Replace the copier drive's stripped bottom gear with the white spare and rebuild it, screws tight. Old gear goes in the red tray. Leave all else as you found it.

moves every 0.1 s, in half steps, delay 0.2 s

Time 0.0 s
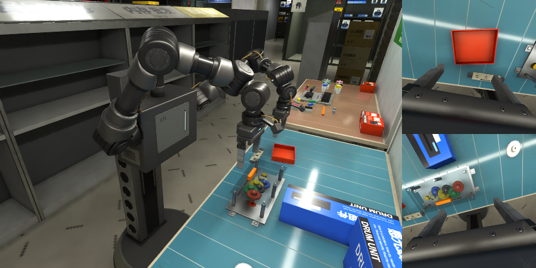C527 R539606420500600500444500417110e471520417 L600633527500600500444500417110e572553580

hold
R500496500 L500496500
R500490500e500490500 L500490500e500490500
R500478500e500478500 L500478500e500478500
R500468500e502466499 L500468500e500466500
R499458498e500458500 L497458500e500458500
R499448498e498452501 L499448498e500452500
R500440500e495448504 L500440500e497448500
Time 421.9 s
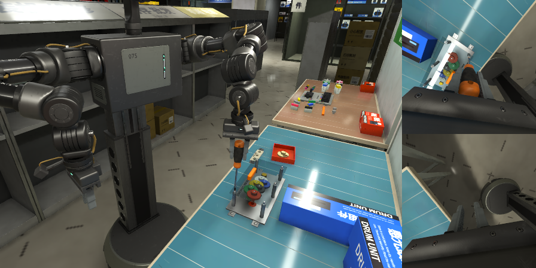C527 R422620380500600500430500571024e367530368 L532607424500600498400500507032e544519482

L501508502500514500500
L500504500498578501500
L500502503498616501500
L498502501500624500500
L498502501500626500500e488474497
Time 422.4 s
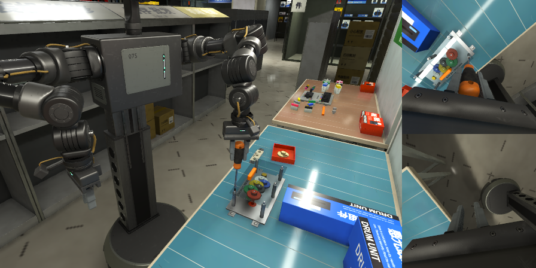C527 R422620380500600500430500571024e367530368 L532608424500600498400500506032e544520482

L500502500502626499500
L501502502500624500500
L501502502500624500500e480472493
L501502502499626498500
L501502502499626498500
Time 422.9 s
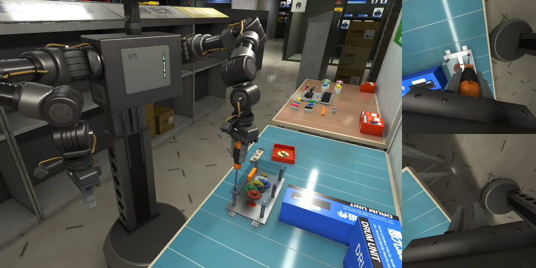C527 R422620380500600500430500571024e367530368 L532608424497600499455500589032e542515482

L503502500499626498500e491494494
L503502500499626498500e495504494
L503502500499624498500e496504495
L503502500497624500500e496502495
L502502499497624500500
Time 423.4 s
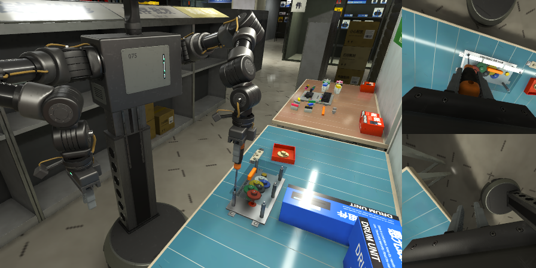C527 R422620380500600500430500571024e367530368 L532608424498600502555500583032e538511480

L502502499499626498500e494500495
L500502497500626500500e496500498
L500502497500624500500e502506499
L502502499498626501500e503502500
L502502499498624501500e501500502
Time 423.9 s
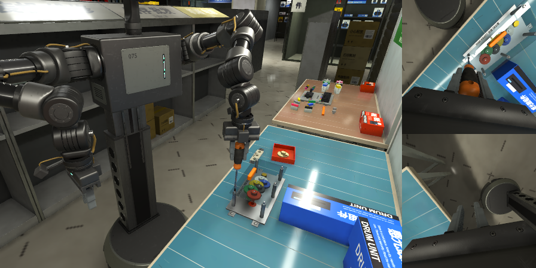C527 R422620380500600500430500571024e367530368 L532608424500600503600500494032e537510479

L500502500498626501500e501498502
L499502498500616500500e504504502
L499502498500580500500
hold
L500502500500508503500
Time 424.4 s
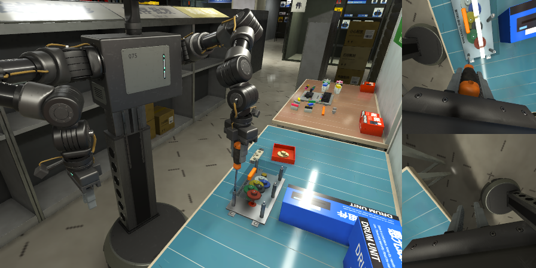C527 R422620380500600500430500571024e367530368 L532608424503600501548500412032e537510479

hold
hold
hold
L497496500
L499492498500490500500
L500490500500452500500
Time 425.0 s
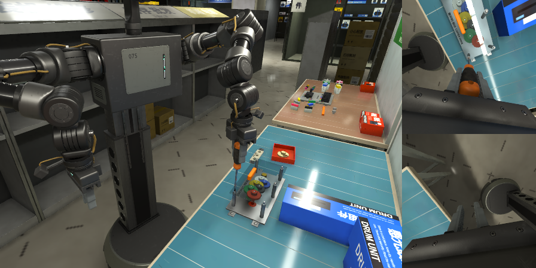C527 R422620380500600500430500571024e367530368 L532608424502600501541500409032e537510479

L500494500500408500500
L501498502500380500500
L501500502500374500500
L501500502500376500500
L498500501500376500500
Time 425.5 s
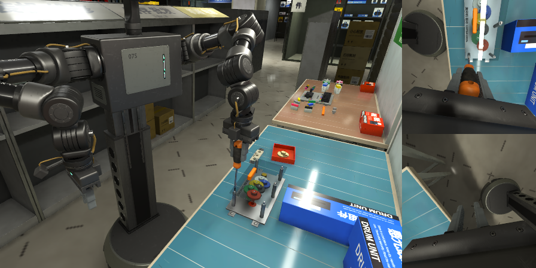C527 R422620380500600500430500571024e367530368 L532607424501600502579500439032e539513480

L498498501500376500500e511516504
L500498500500376500500e508510504
L500498500500376500500e505502504
L500500500500376500500e505502504
L498500501500376500500e505500504
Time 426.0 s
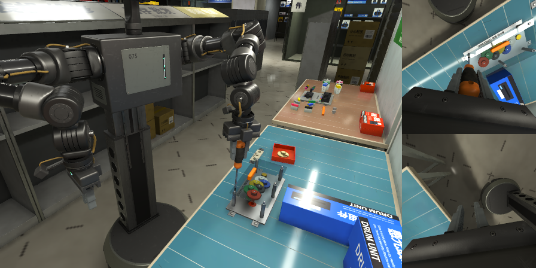C527 R422620380500600500430500571024e367530368 L532607424499600502596500529032e542518481

L498500501500376500500e506500505
L498498501500376500500e506502505
L500500500500376500500e504498505
L500500500500374500500e504504502
L500498500500374500500e504502502
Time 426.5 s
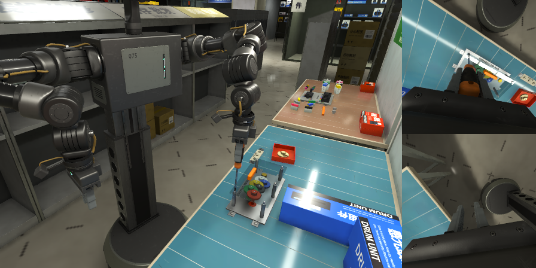C527 R422620380500600500430500571024e367530368 L532607424498600500524500597032e544519482

L500500500501374502500e504504502
L500500500501374502500e500500500
L499500498500376500500e500500500
L499498498500376500500e499500498
L500498500500376500500e496494498
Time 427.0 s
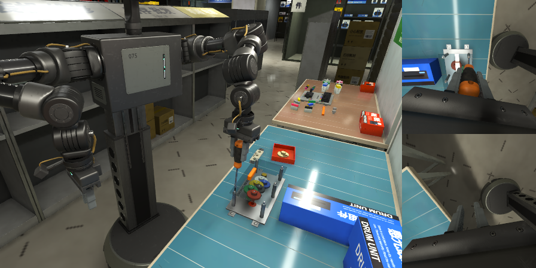C527 R422620380500600500430500571024e367530368 L532607424498600499420500561032e544519482

L501500502500380500500
L500504500500404500500
L500510500500442500500
L500508500500512500500e499500498
L500504500500574500500e496482501
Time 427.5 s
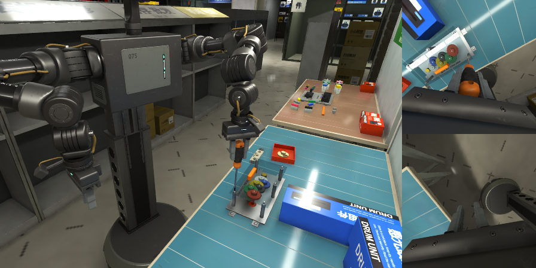C527 R422620380500600500430500571024e367530368 L532607424501600498403500474032e544520482

L498502501500612500500
L498502501500620500500
L498502501500620500500
L501502502500620500500
L501502502500618500500
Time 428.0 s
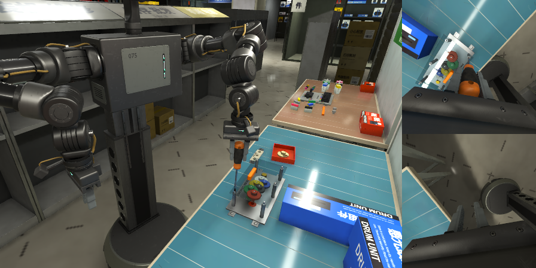C527 R422620380500600500430500571024e367530368 L532608424500600498402500519032e543518482

L501502502500620500500
L501502502500620500500e477470492
L501502502499618498500
L501502502499620498500e484486492
L501502502500620497500e492502493
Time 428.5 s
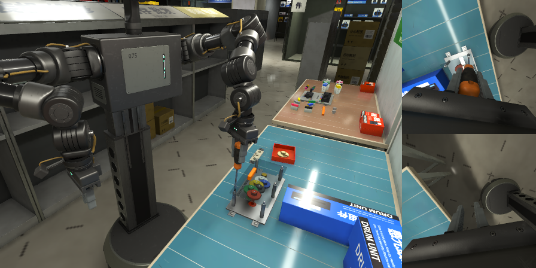C527 R422620380500600500430500571024e367530368 L532608424497600499464500593032e541512481

L503502500499620498500e499508496
L503502500499620498500e496504495
L503502500499620498500e495500496
L502502499499620498500e494500495
L502502499500620500500e495500496
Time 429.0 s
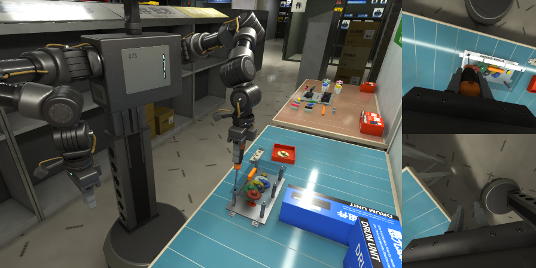C527 R422620380500600500430500571024e367530368 L532608424498600501558500581032e538511480

L502502499500614500500e496498498
L502502499498578501500
L500502500498538501500
hold
hold
